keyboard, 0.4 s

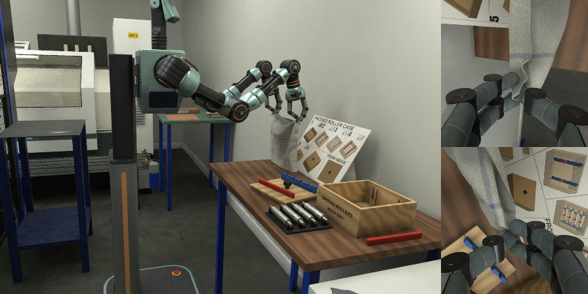R 373 241 1553, 29 95 8, 96 -29 1, 0, tips 0 -7 145, 12 3 147, -12 1 146. L 299 242 1790, 34 94 8, -89 35 -29, 0, tips 0 7 146, 12 -3 148, -12 -1 146. Base. Camera 525, 1 24 97, 100 -3 0

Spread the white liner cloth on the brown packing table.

R> a34 f60 s11 i5 q1 j3 L> a35 f60 s11 k5 e1 j2
